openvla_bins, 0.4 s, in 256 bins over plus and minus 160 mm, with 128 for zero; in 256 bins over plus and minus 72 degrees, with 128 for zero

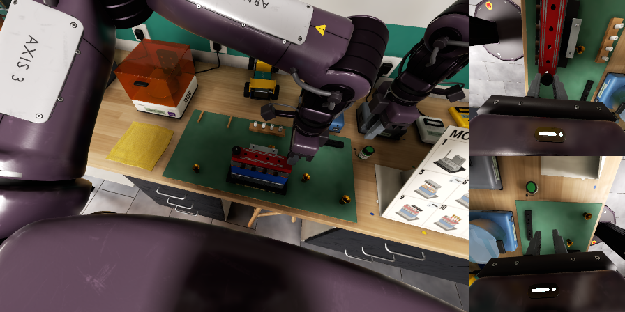R 373 -71 523, 0 51 86, -12 85 -51, 24. L 150 -1 486, 0 51 86, 25 -83 49, 23. Base. Camera 1360, 0 -51 -86

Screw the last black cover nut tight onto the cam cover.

128 128 128 128 128 128 55 128 129 130 128 128 127 36 128 128 128
